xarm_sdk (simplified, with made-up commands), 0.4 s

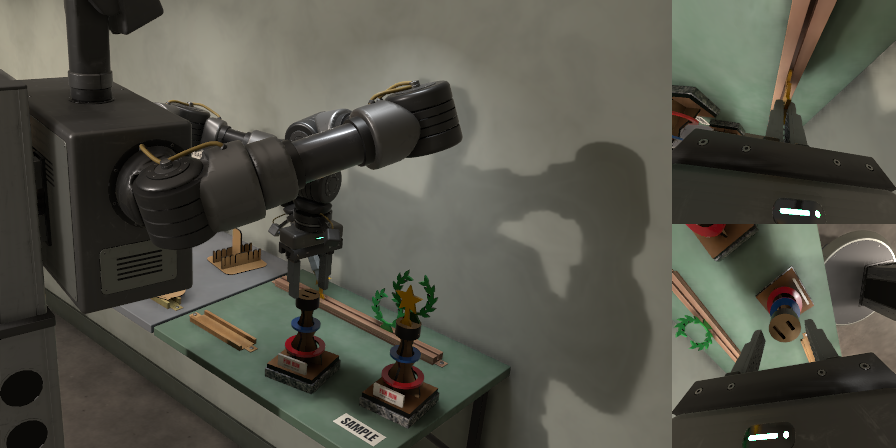R 393 -121 184, 0 0 -100, -100 -3 0, 57. L 582 87 73, 10 -51 -85, 98 19 0, 4. Base. Camera -346 -1138 817, 57 73 -37, 80 -59 6
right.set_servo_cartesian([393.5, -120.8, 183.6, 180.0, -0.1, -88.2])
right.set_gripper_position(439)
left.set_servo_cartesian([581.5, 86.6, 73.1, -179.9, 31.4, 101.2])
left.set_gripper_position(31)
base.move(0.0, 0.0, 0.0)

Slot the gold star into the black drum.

right.set_servo_cartesian([469.1, -105.2, 189.3, 179.2, 6.0, -85.2])
right.set_gripper_position(222)
left.set_servo_cartesian([581.2, 86.8, 78.7, -180.0, 31.4, 101.2])
left.set_gripper_position(0)
base.move(0.1, 0.0, 0.0)
